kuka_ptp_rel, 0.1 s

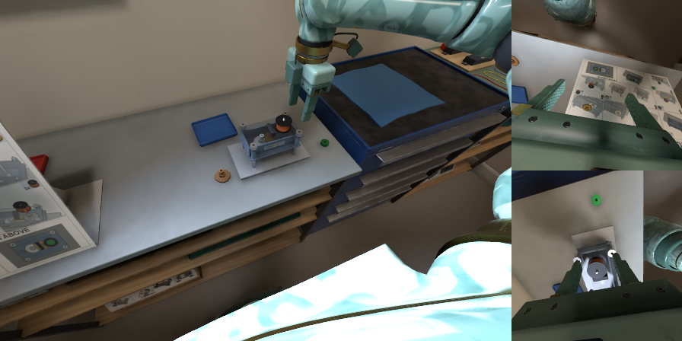R joints 115 53 -99 104 133 -109 -5, 505 -271 973, 0 0 -100, -100 -1 0, 56. L joints 147 69 -108 115 164 -133 95, 402 338 1105, 0 -1 -100, 1 100 -1, 110. Torso joints 254. Base. Head -21 55. Camera 169 -25 1277, 53 -21 -82, -36 -93 0

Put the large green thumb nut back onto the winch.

R: PTP_REL {A1 -1.84, A2 3.40, A3 0.39, A4 0.33, A5 -2.02, A6 0.67, A7 -3.31}
L: PTP_REL {A1 -0.01, A2 0.05, A3 0.00, A4 -0.02, A5 -0.01, A6 -0.02, A7 -0.04}
